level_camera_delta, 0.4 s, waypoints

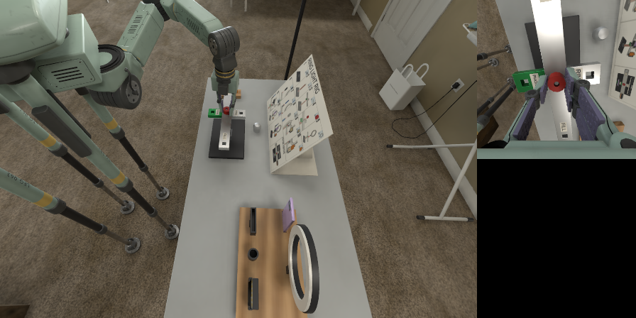R -36 568 596, 0 100 0, 99 0 -17, 26. Base. Camera 1475, 1 84 54, 100 -2 0

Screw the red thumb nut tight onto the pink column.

R500500499500504500474 B500500500
